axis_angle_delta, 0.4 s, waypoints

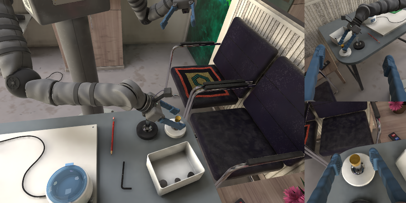R 641 100 815, 39 68 -62, 87 -50 0, 60. L 378 312 1042, 50 -79 -36, -86 -39 -34, 124. Camera 890 -308 1390, -48 49 -73, 65 76 8

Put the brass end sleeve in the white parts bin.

right position: 0.0 0.1 -0.2; rotation: -0.27 -0.55 -0.79 0.2; gripper: 2.0
left position: 0.0 0.0 0.0
